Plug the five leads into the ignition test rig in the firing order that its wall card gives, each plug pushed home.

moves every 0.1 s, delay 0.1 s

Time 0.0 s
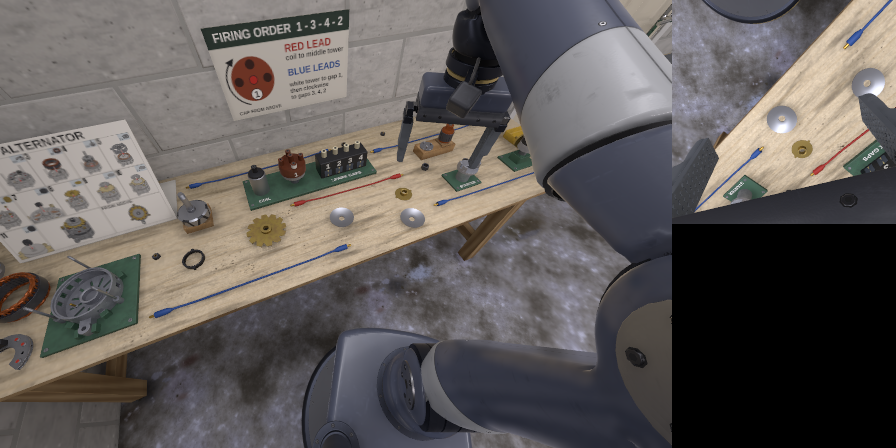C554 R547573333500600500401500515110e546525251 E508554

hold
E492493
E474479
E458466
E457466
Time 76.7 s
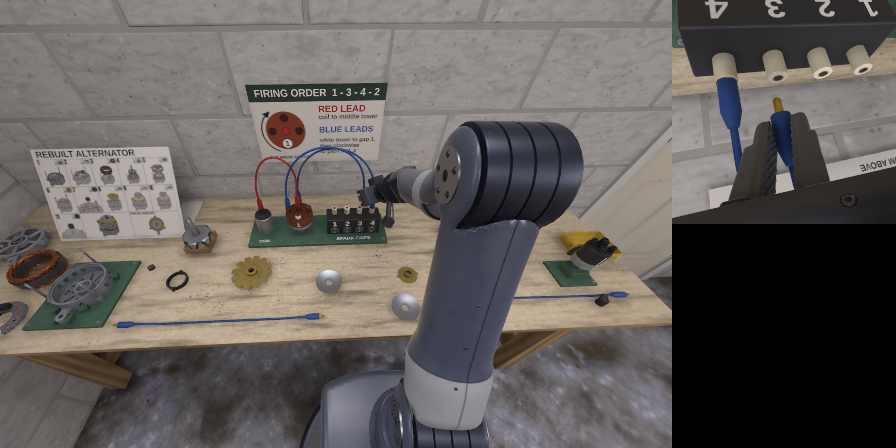C546 R525629402467570564410498456014e542536300 E498546

hold
R499502500
R497505501
R496509503
R496511503
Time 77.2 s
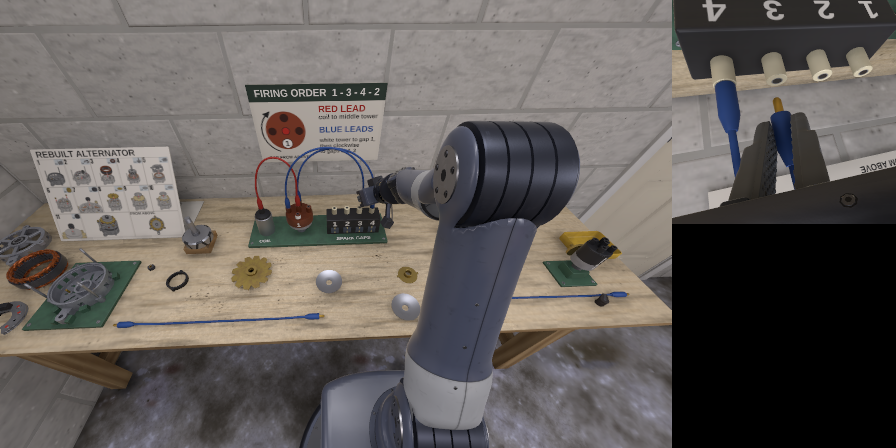C546 R524631403467570563410498456014e542537302 E498546

R498511502
R499511500
R500511499
R500512499
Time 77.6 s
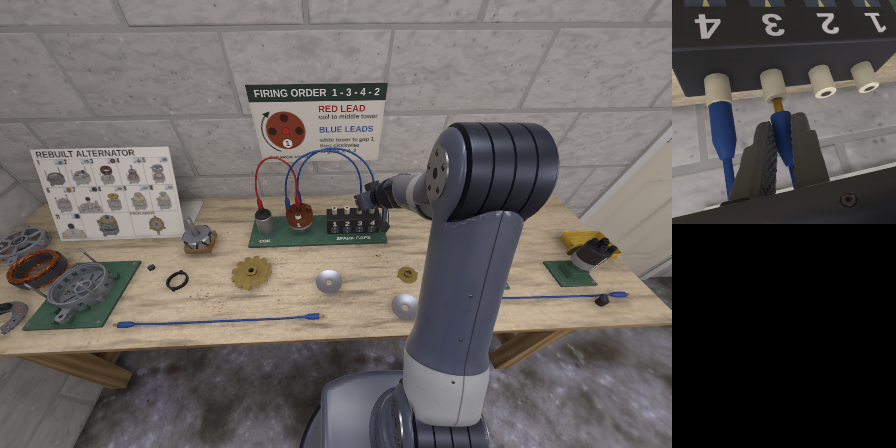C546 R523636404467570564410498456014e541539305 E498546

R500514500
R500515500
R500515500
R500514500
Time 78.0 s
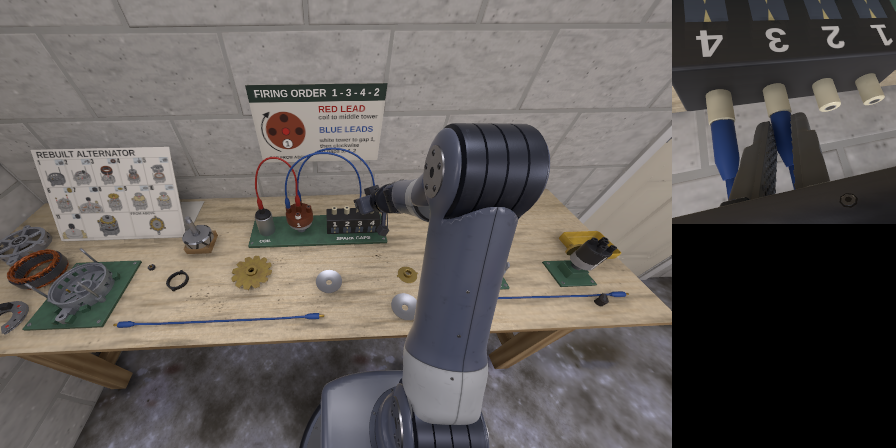C546 R523639404467569565410498456014e542540307 E498546

hold
R500513499
R500509499
R500504499
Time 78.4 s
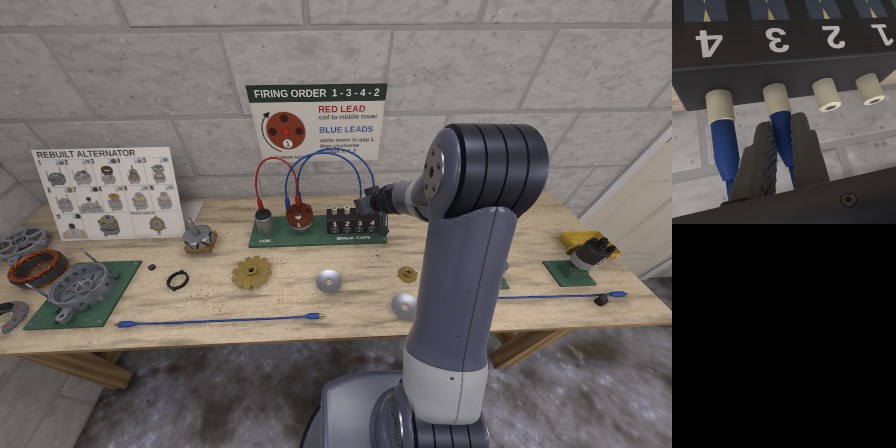C546 R523638404467568565410499456014e542540307 E498546

R500501499
R500499499
hold
hold
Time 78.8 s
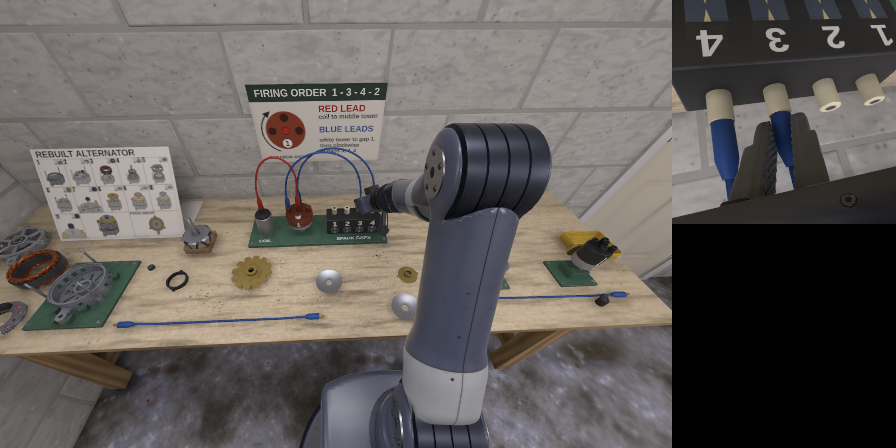C546 R523638404467570564410498456014e542539306 E498546

R500498499499500500510
R500498499500500500509
R501499499
hold
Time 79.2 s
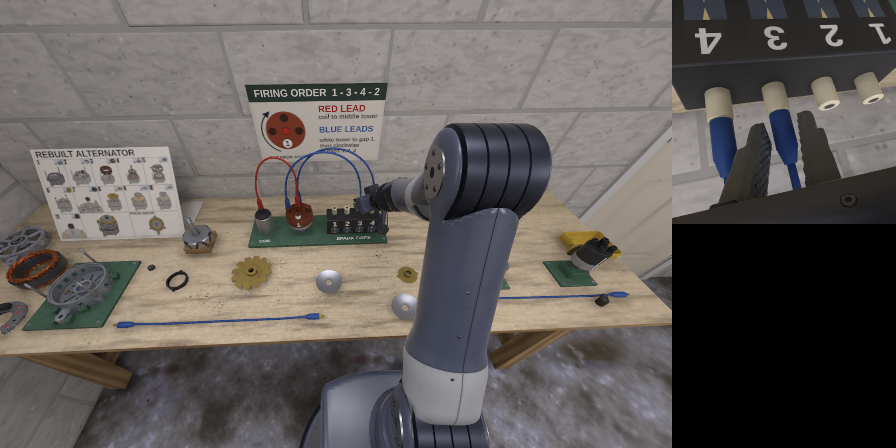C546 R523638404467570564410498456023e542539306 E498546

hold
hold
R502497497
R503493493
R506489488499500501500
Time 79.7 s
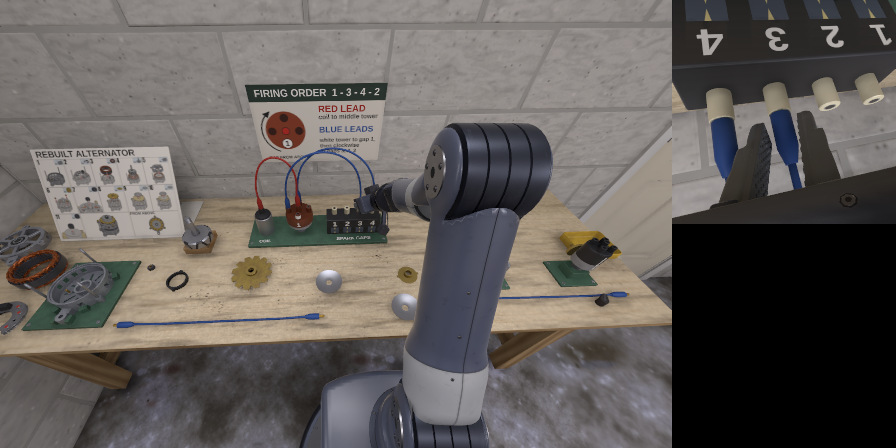C546 R524637403467570564410498456023e542538304 E498546

R509487483498501502503
R512487477495503504500
R515488471492506507500
R518493465489509510500
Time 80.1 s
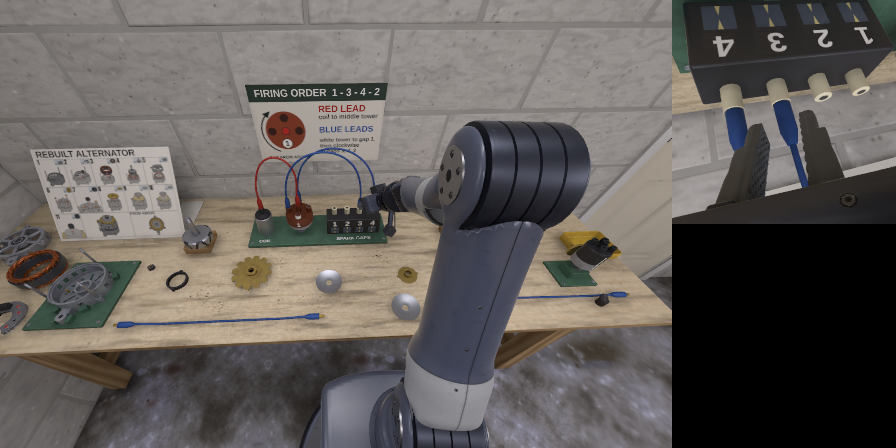C546 R528632395466572561409492459026e544534295 E498546

R520498462486512513506
R521503459482515515500
R522506458479517516504
R523508459478519516500
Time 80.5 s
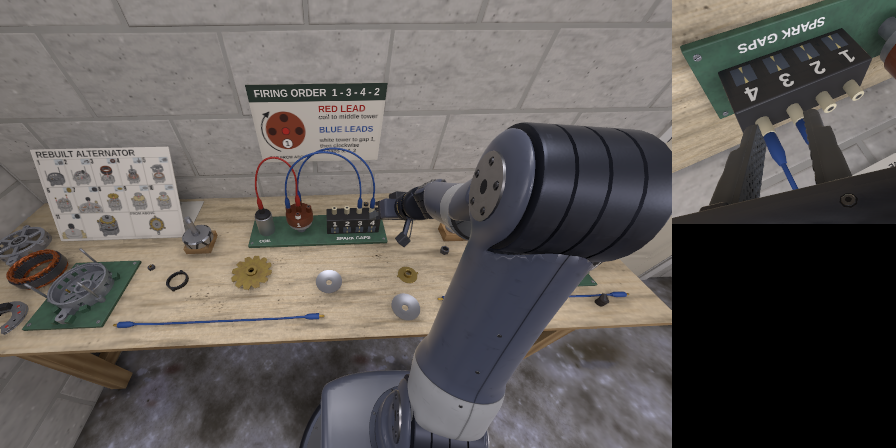C546 R537632378462577551408466483036e546531285 E498546

R524510460477521515503
R526510464477521514500
R528510467477522513503
R530511471477522512500
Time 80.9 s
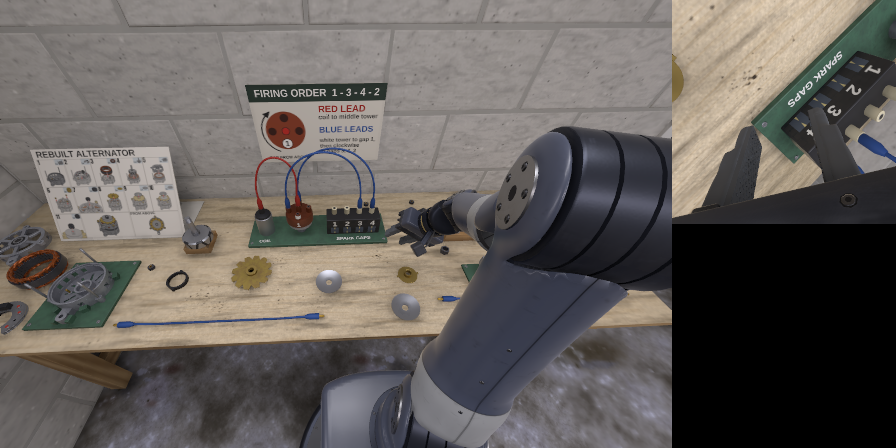C546 R547636361458583536419447525042e550530283 E498546

R530512474477522511500
R531512477477522511500
R531511478477522510505
R531511478477522509500
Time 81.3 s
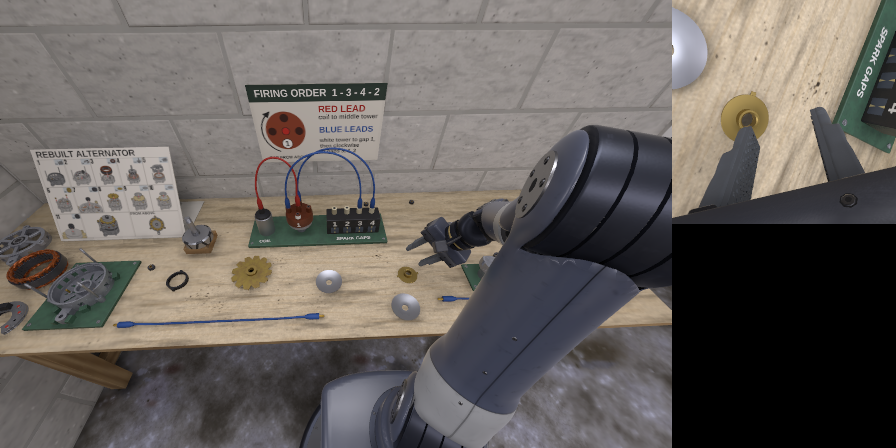C546 R560641350453585522444452568046e557533287 E498546

R531511477477522509500
R530511478477521509500
R529512479478520508504
R525515481480517506500
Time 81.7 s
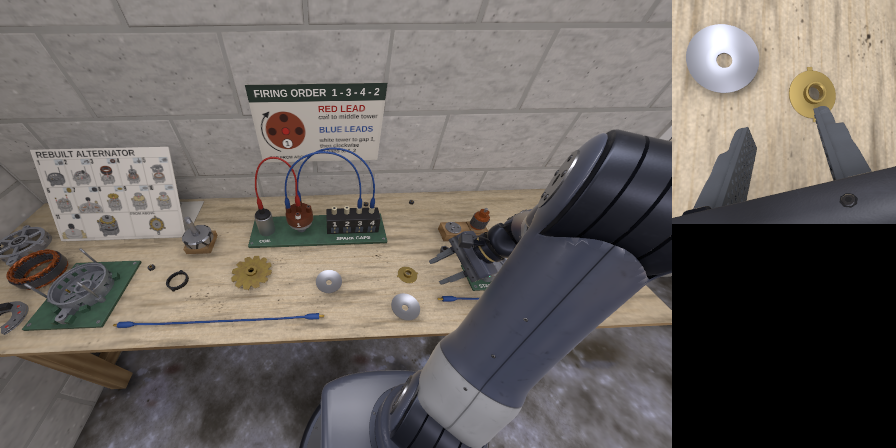C546 R573645340446584509476475594051e568537292 E498546

R520517484483514505500
R515517489487510503500
R510515492491507502500
R505512495
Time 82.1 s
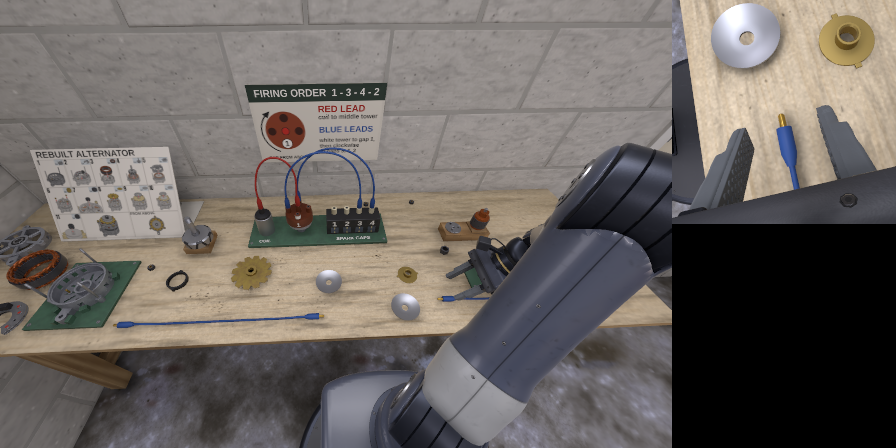C546 R582652334441581500496497600051e577543296 E498546

R502509498499501500500
R500505500
hold
hold
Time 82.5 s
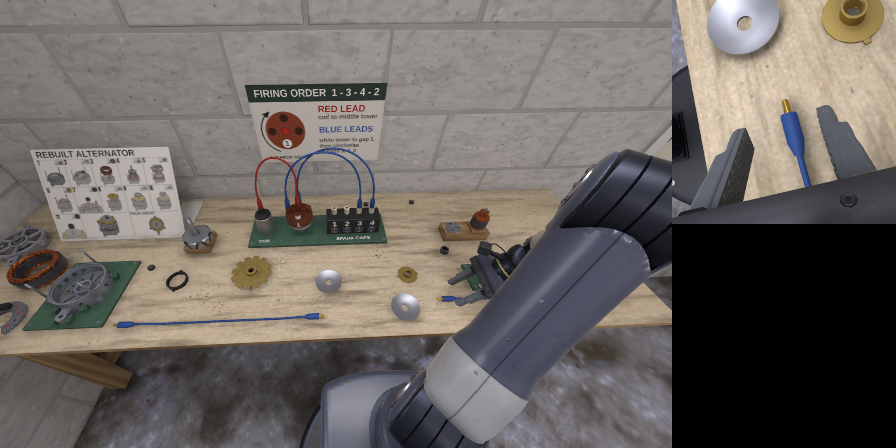C546 R583656334441581499499500600051e578544297 E498546

hold
hold
R499502500500500500496
R498504500500500500485
R497508501499499500500
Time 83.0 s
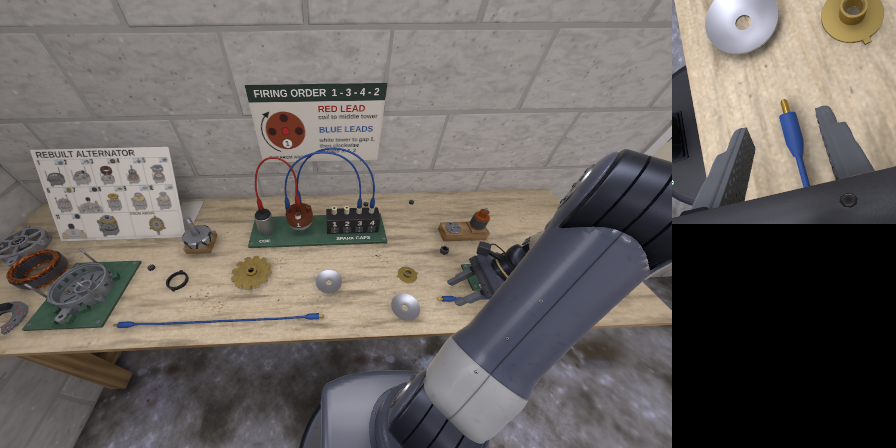C546 R582657334441581499499500600040e579544298 E498546

R497512501499499500492
R498514501
R499514500
R499511500
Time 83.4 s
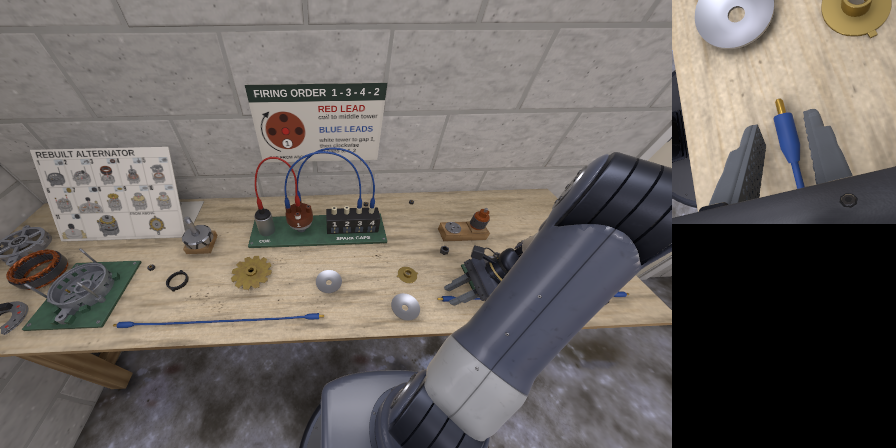C546 R581662334441581498498501600032e581547301 E498546

R499508500
hold
hold
R500499499500500499468
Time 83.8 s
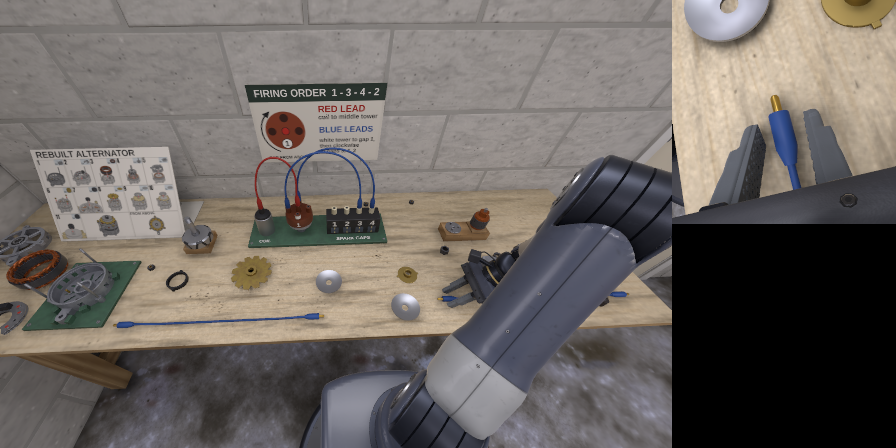C546 R581665334441581498498500600032e582548302 E498546

hold
hold
hold
hold
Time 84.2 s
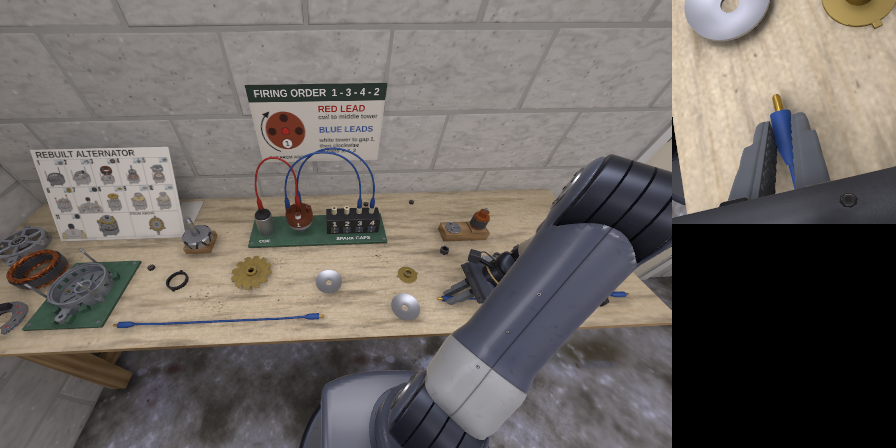C546 R581664334442581498498501600014e582548302 E498546

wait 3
R500496500
R499490500
R498482501498498496500
R496476502496497491500
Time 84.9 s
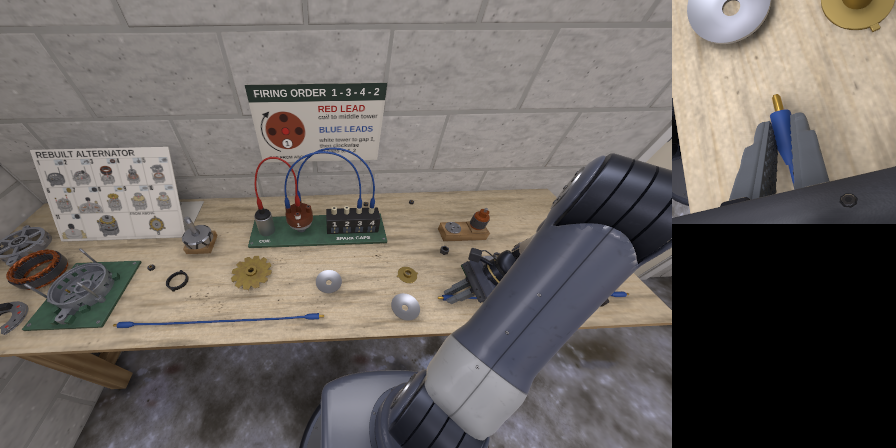C546 R581662334442582498497501600014e578545300 E498546

R494469505493496483500
R491463508492496476500
R489459513495497467500
R487455516499498460500
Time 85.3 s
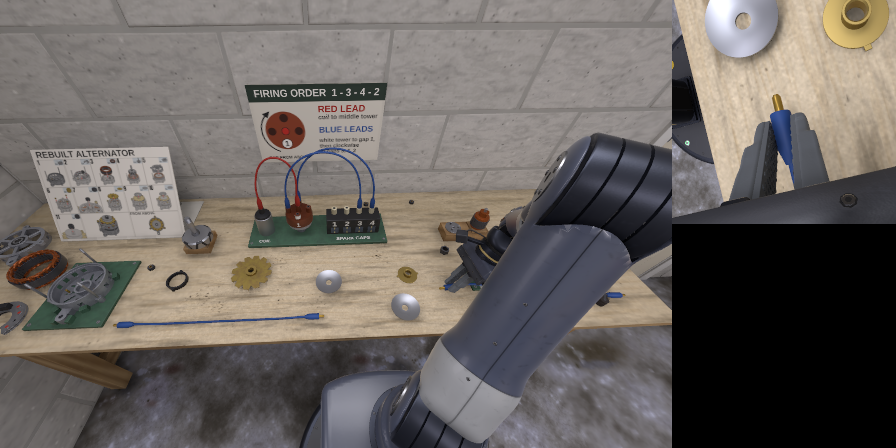C546 R578648337469594486494513599014e559535292 E498546

R485453520507501459500
R484453522515503461500
R481450525524503465500
R480449527531503471500
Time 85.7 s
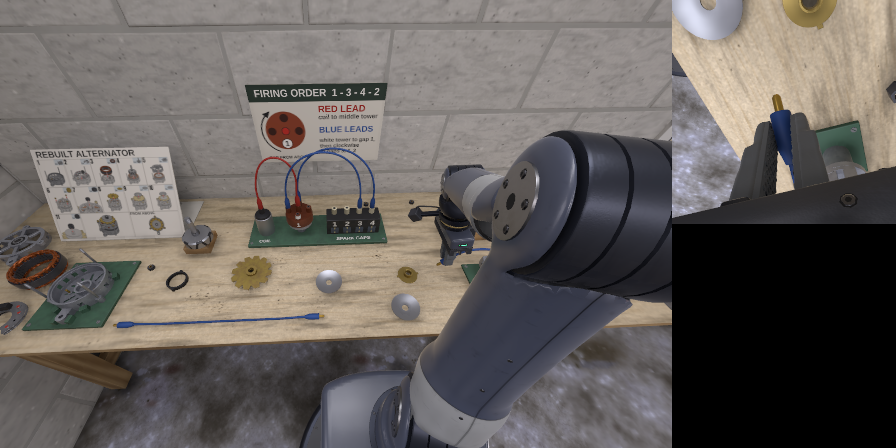C546 R572627346530596501500499600014e542528272 E498546

R480448527536502478500
R478449527537501485500
R475456526534498491500
R472465526528495495500
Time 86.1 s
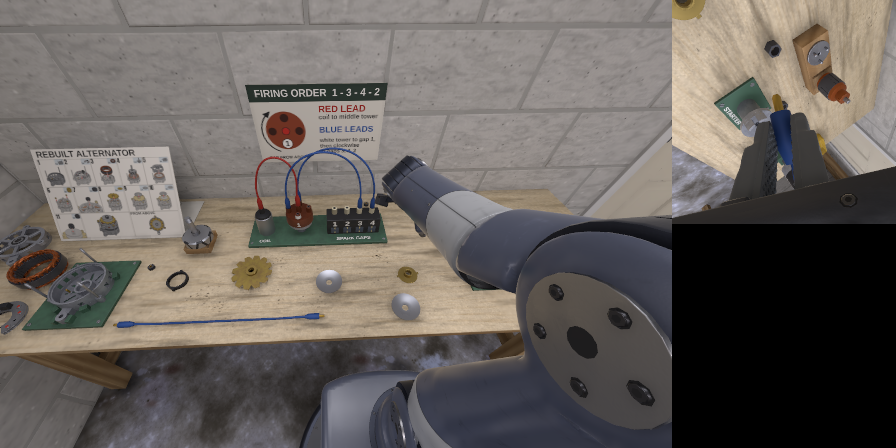C546 R562605359556570545495449586014e542528257 E498546

R468478526517492497500
R463492527505490498500
R459508527493487496500
R457521526484485494500
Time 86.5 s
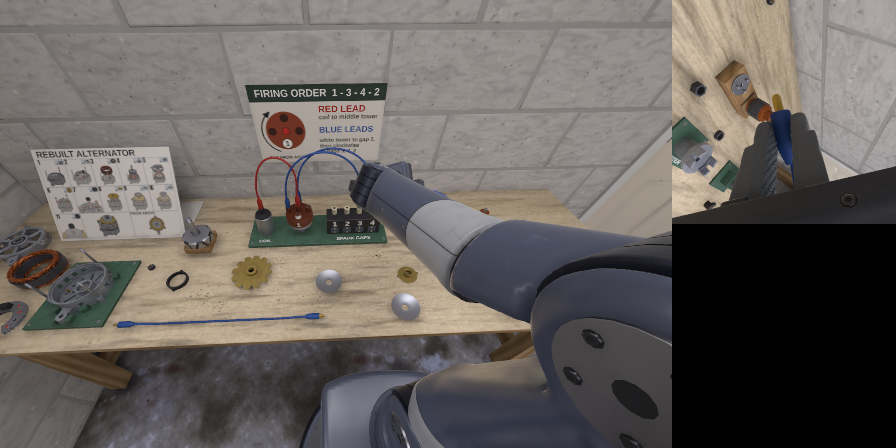C546 R547598370551557564482434573014e540528263 E498546

R455529527478484494500
R453533526475483494500
R452534526475481495500
R453533525477480497500
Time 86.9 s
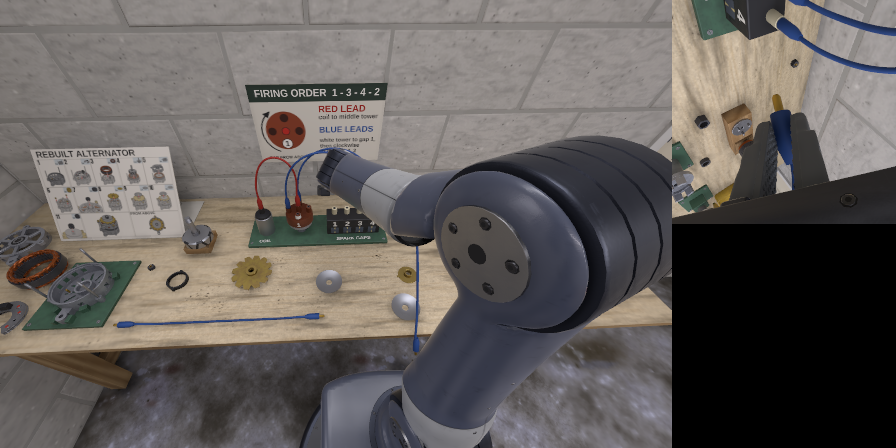C546 R527610382543573554457464583014e531531284 E498546

R453532525479479498500
R455530523481478499500
R459524519487477498500
R463517515494476496500
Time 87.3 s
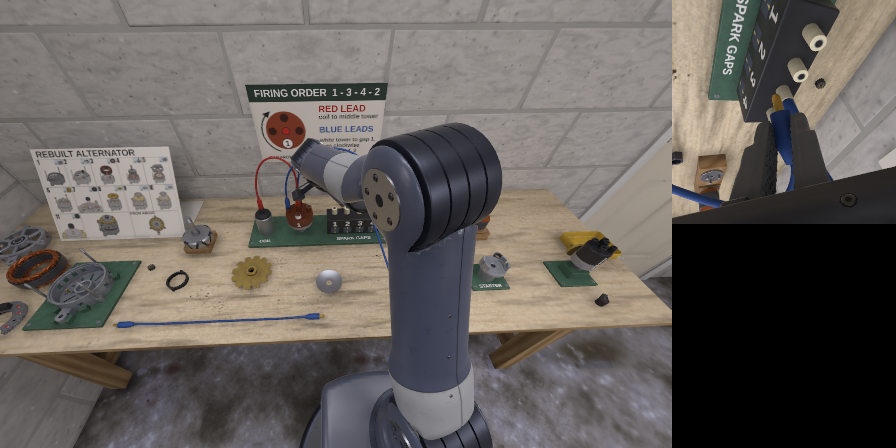C546 R507624392530586541431490572014e521539301 E498546

R469508508502476494500
R475500502508476492500
R482491495514476491500
R485486491518474492500
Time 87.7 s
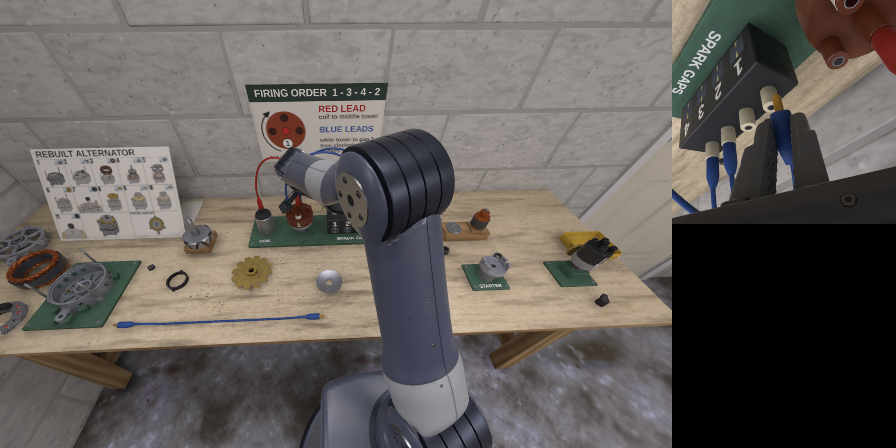C546 R493627396522581554409497542014e518539299 E498546

R485484489518473494500
R485486489515474496500
R487491493511478497500
R490496499508482498500
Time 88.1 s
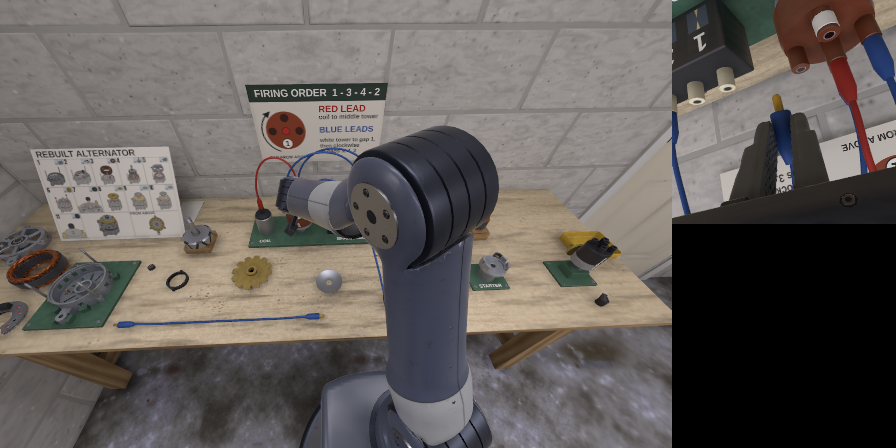C546 R486621391502563577400499503014e523534290 E498546

R492502506505487499500
R494506511502492500500
R496508514501496500500
R498508514
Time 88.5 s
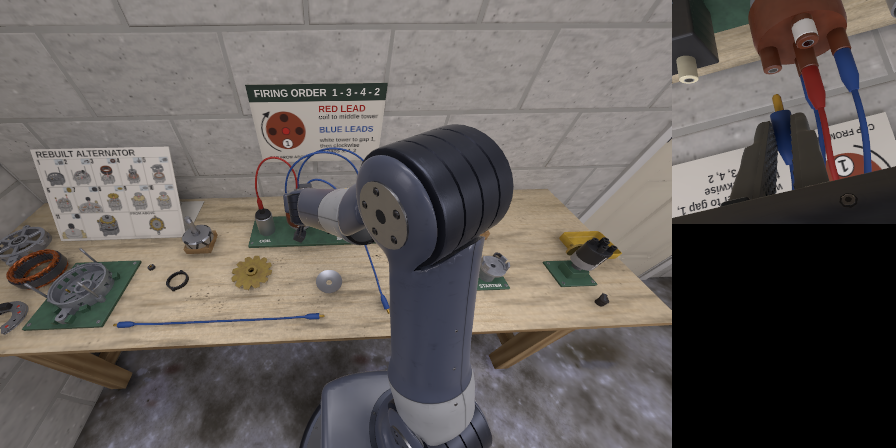C546 R483623395489559580401501486014e522535293 E498546

R499507510
R501504506
R501501503
hold
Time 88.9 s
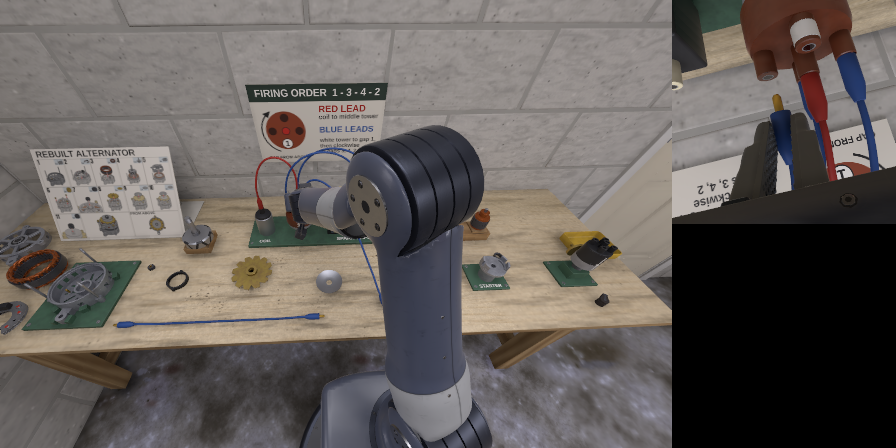C546 R482626399488558580401501485014e521537296 E498546

hold
hold
hold
hold
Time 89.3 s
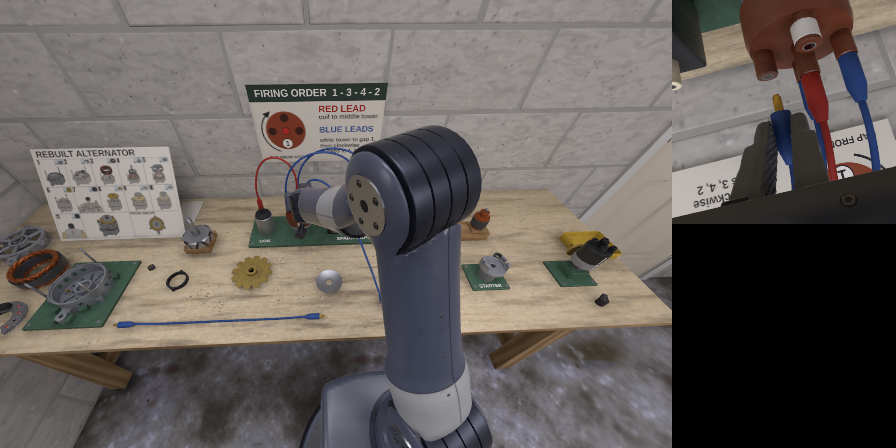C546 R482626399488558581401501485014e521537296 E498546

R502499499
hold
hold
hold
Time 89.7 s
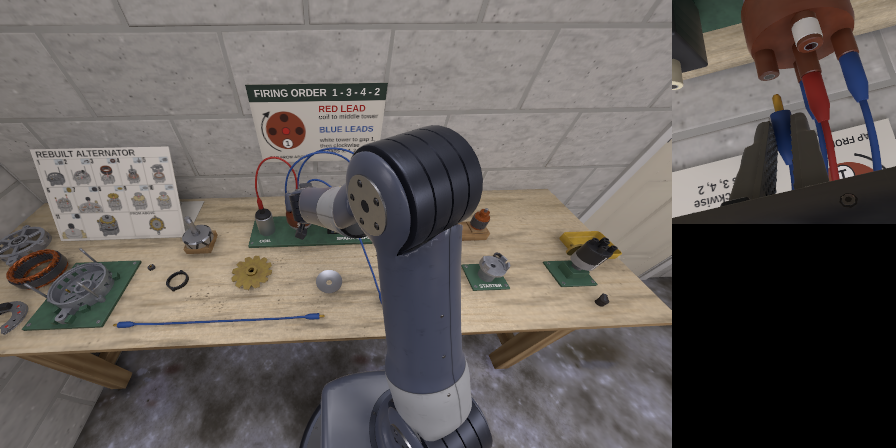C546 R482626399488558581401501485014e521537296 E498546

hold
R501501501
R502504503
R502508504
R502510503
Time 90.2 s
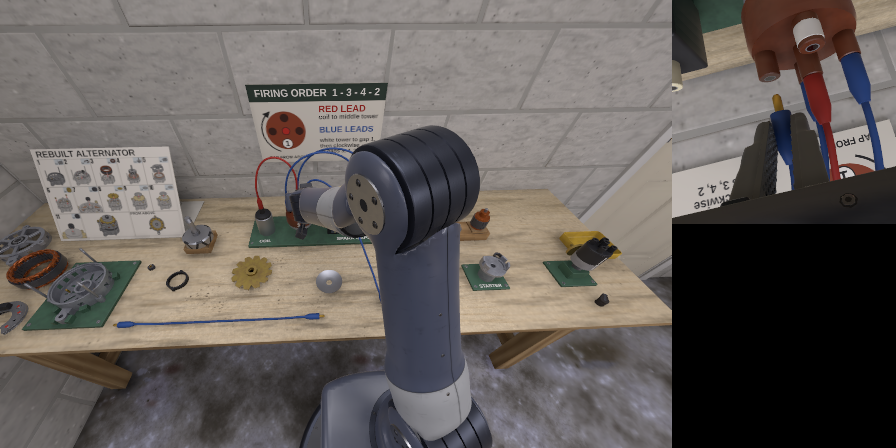C546 R482627400488558581401501485014e520538298 E498546

R501510502
R501510500
R501511500
R501511499
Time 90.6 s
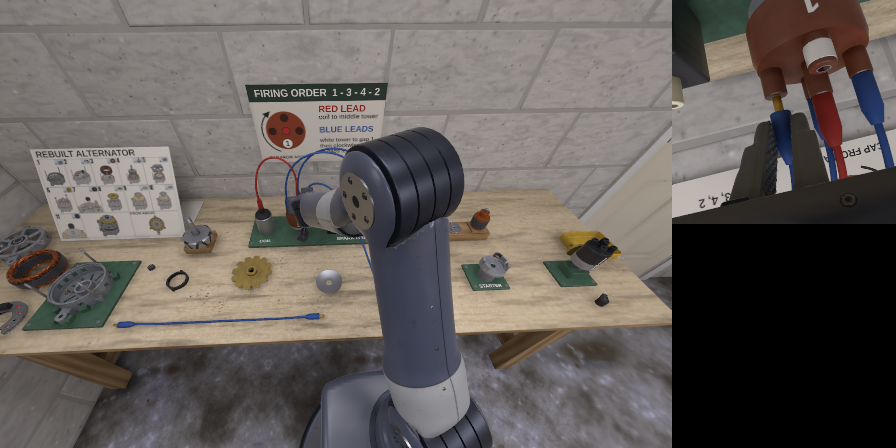C546 R483632401488558581401501485014e519540301 E498546

R501513499
R501514499
R501515500
R501512500
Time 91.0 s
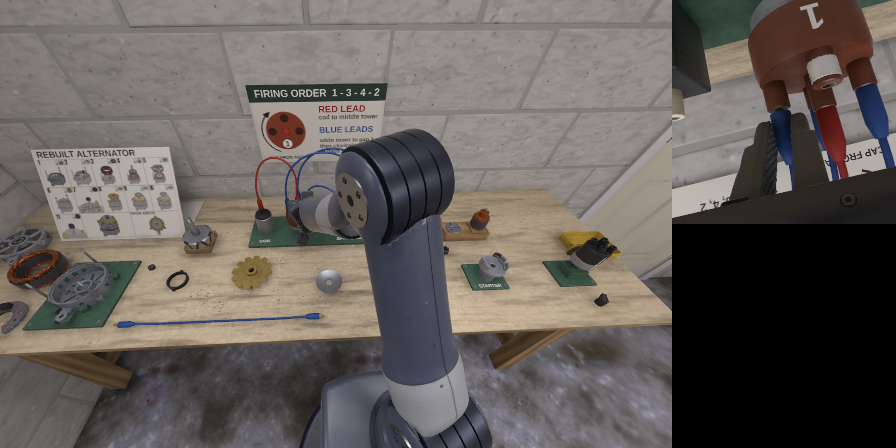C546 R482634401488556582401501485014e518541303 E498546

R501513500
R501512500
R501508500
R501503500
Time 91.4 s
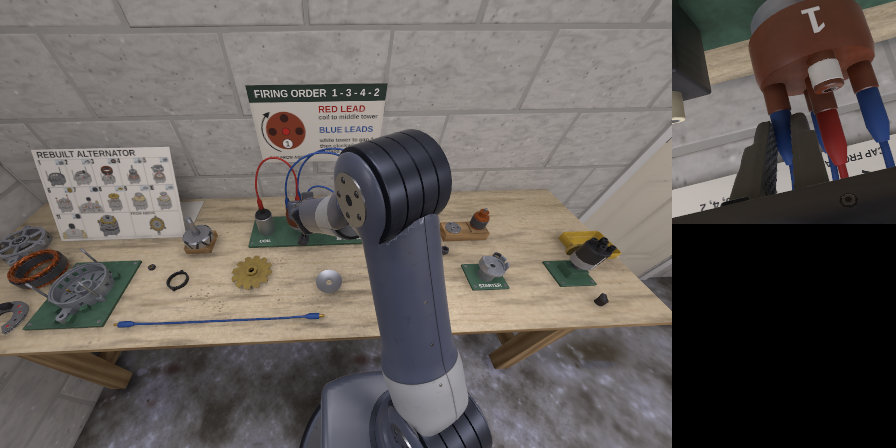C546 R482634401488556582401501485014e518541303 E498546

R501500500
R501498499
R501497499
hold
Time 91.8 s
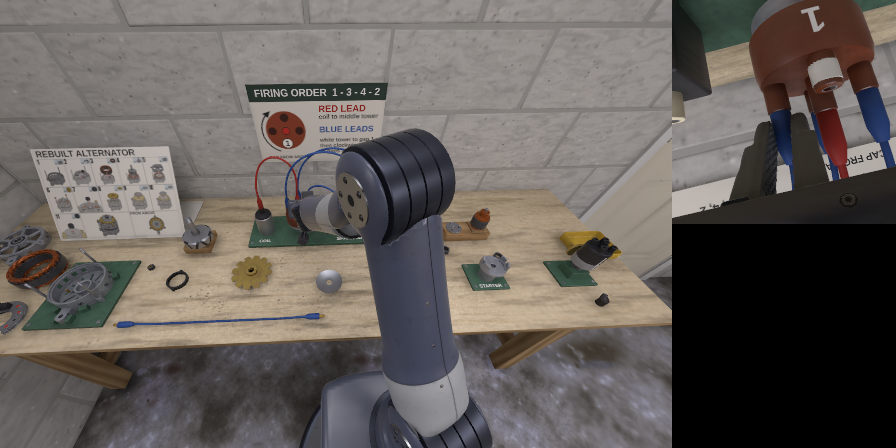C546 R483634401488558581401501485014e518540302 E498546

hold
R501499499
hold
hold
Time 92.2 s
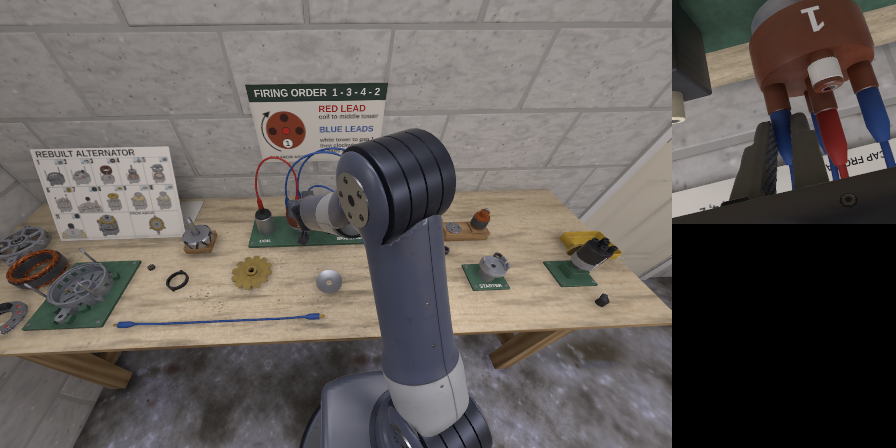C546 R482634401488558580401501485014e518540302 E498546

hold
R501499499500500500510
hold
hold
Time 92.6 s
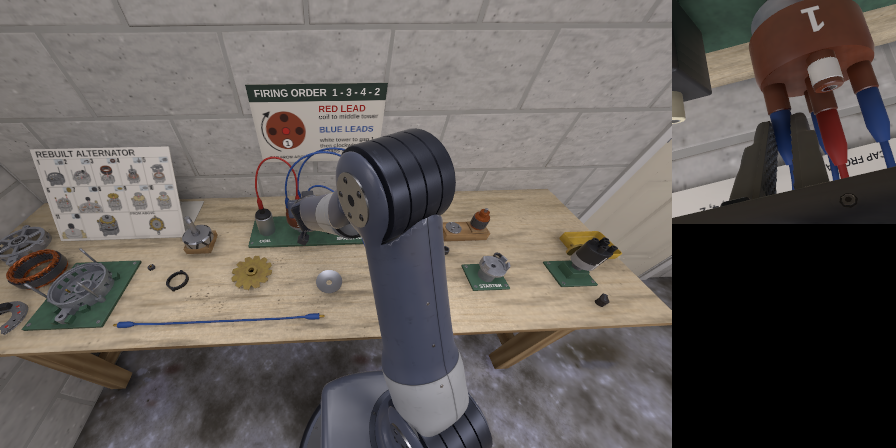C546 R482634401488558580401501485022e518540302 E498546

hold
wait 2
R502496496
R503492491
R505487485501500499500
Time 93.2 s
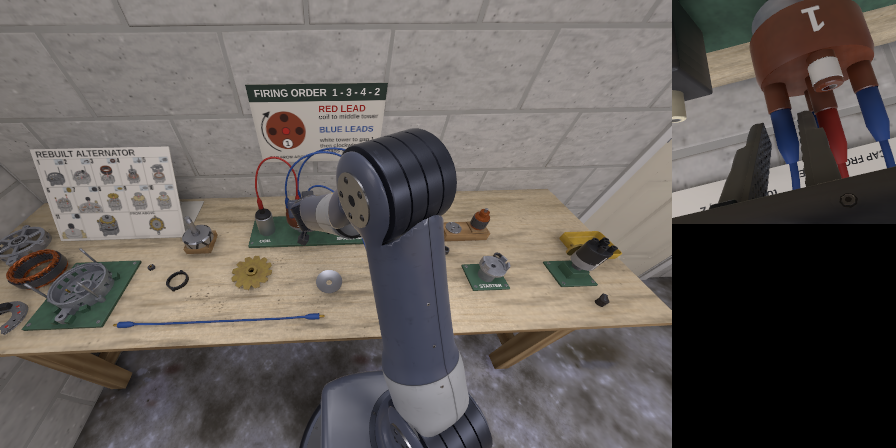C546 R483633400488558580401501485024e519539300 E498546

R509483481501500497505
R518478478501500494500
R528475476501499491507
R537472476502499488500
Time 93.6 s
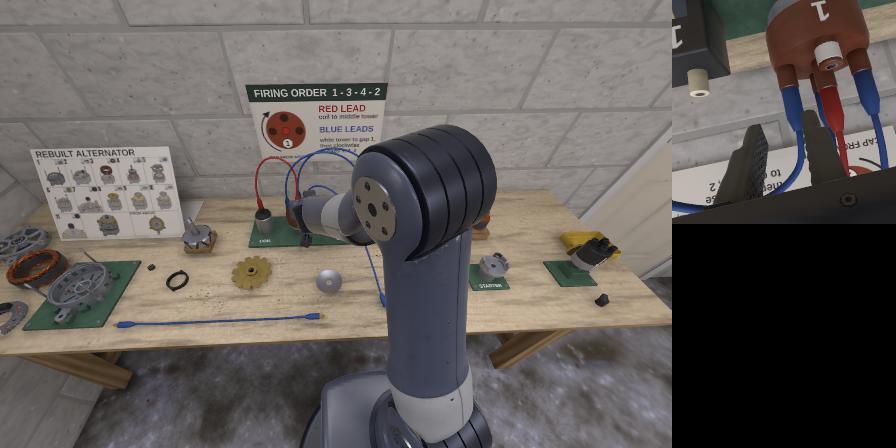C546 R488625391492558581401508485033e525533288 E498546

R543471477503498484507
R541473477502496481500
R534476475500494480505
R520480472499491479500
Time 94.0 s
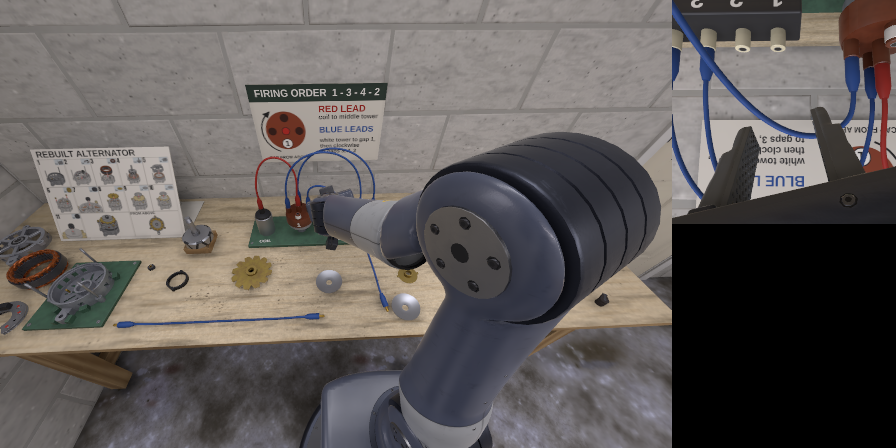C546 R505613381502556583407532480047e536528271 E498546

R505484469499487479503
R489488465498483479500
R478491462497479478503
R472494459497476478500
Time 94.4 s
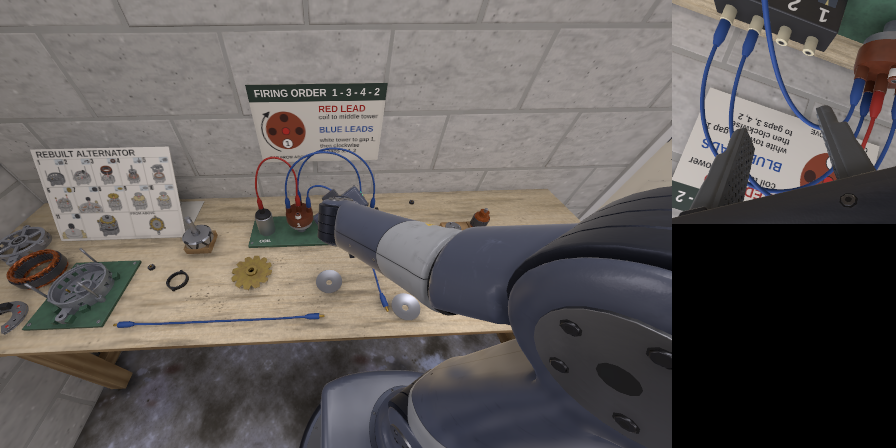C546 R505607366502557582429558461053e544528258 E498546

R470495459498474479503
R469495459498473480500
R468494458498472480503
R469494458499471480500
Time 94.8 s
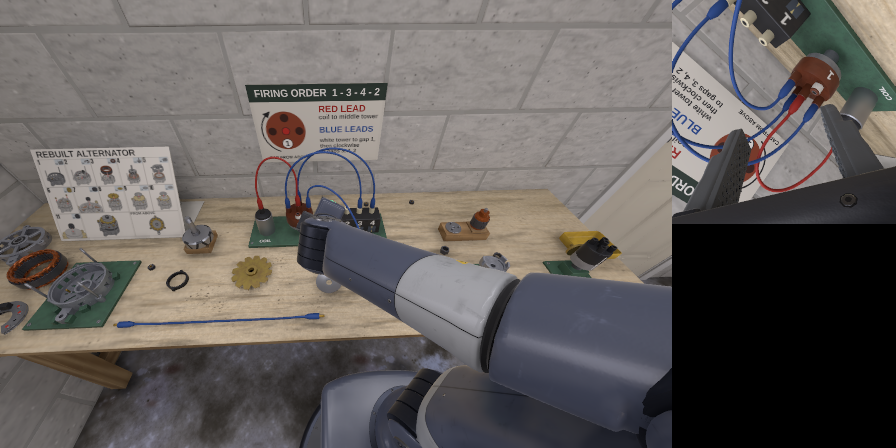C546 R492604348489561578470573439059e553529250 E498546

R469495459500470481503
R468495458500469481500
R467495457501468481503
R468495457501467482500
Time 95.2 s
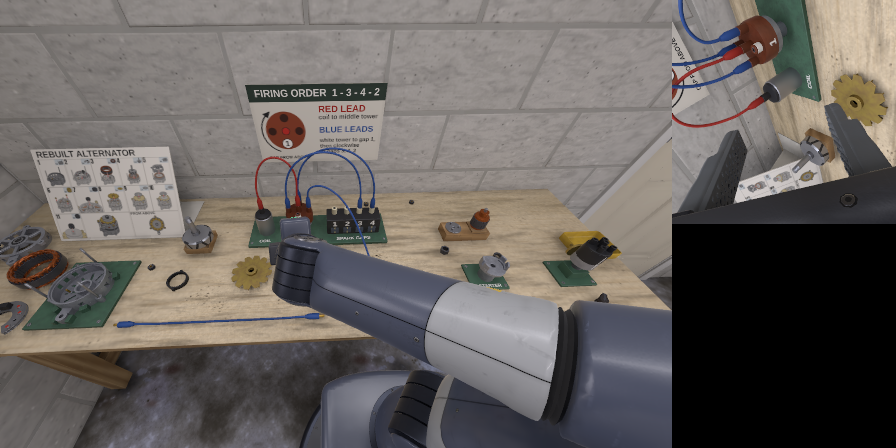C546 R479602330474567570522575437065e562531251 E498546

R469495458501467482504
R470496460502467482500
R472500463502468481505
R477509474500470479500
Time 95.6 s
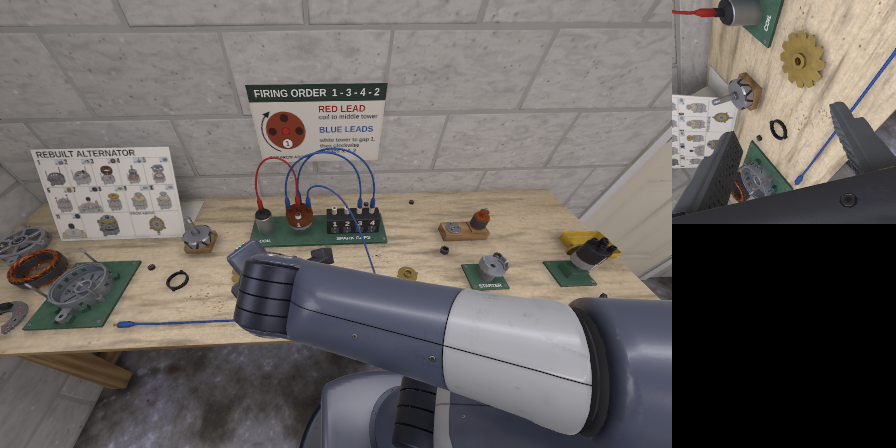C546 R466601312463574556568563462074e563530255 E498546

R483518486498472477506
R490529499496474474500
R497538510494476472507
R502546520490477473500
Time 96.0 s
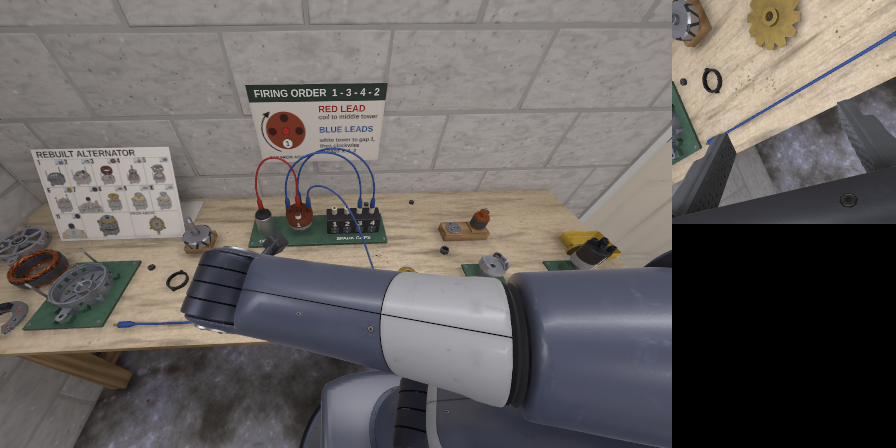C546 R460610308474588539595531493085e546528260 E498546

R506550526486477474507
R506549528483477479500
R506547526481477485504
R505540522482480491500
